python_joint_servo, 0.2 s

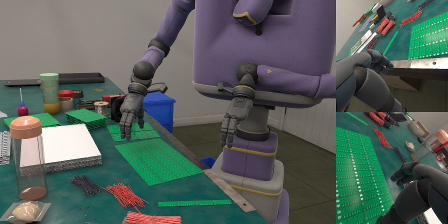R joints -24 34 -4 116 14 -48 23, 319 -337 813, 0 0 -100, 100 1 0, 83, tips 17 -11 104, 26 92 107, 7 92 107. L joints 21 8 -81 103 -17 -92 80, 284 -33 833, 0 0 -100, -100 0 0, 83, tips 17 11 104, 26 -92 107, 7 -92 107. Torso joints 442. Camera 1093 103 1135, -89 -37 -28, -39 92 3
right.servo_j([-0.422, 0.588, -0.075, 2.020, 0.245, -0.844, 0.399])
right.gripper.move(0.083)
right.move_thumb(0.017, -0.011, 0.104)
right.move_index(0.026, 0.092, 0.107)
right.move_middle(0.007, 0.092, 0.107)
left.servo_j([0.370, 0.141, -1.414, 1.797, -0.295, -1.606, 1.397])
left.gripper.move(0.083)
left.move_thumb(0.017, 0.011, 0.104)
left.move_index(0.026, -0.092, 0.107)
left.move_middle(0.007, -0.092, 0.107)
torso.move(0.442)

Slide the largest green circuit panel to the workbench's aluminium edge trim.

right.servo_j([-0.368, 0.654, -0.130, 1.971, 0.303, -0.792, 0.328])
left.servo_j([0.373, 0.194, -1.394, 1.845, -0.279, -1.598, 1.382])
